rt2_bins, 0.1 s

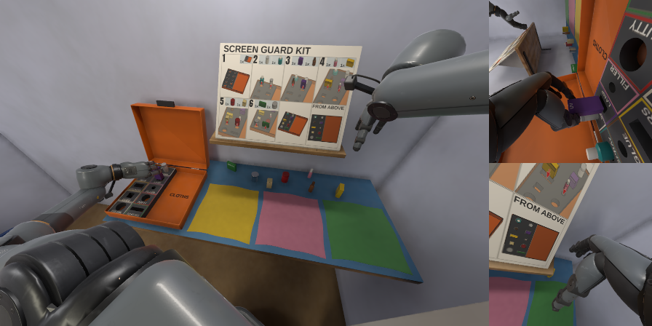R 629 4 377, 0 0 -100, 100 0 0, 96, tips 17 -13 122, 29 106 123, 6 107 125, -18 107 121. L 327 702 100, 76 36 -55, -51 84 -16, 15, tips 16 -24 124, 25 -68 125, 6 -45 64, -14 -43 56. Base. Head 35 42. Camera 119 48 629, 61 43 -67, 57 -82 0

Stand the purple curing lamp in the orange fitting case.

0 128 128 128 128 128 128 0 128 128 128 128 128 128 128 128 128 128 128 128 129 128 127 128 126 127 255 128 128 128 128 128 128 128 128 128 128 128 128 128 128 128 128 128
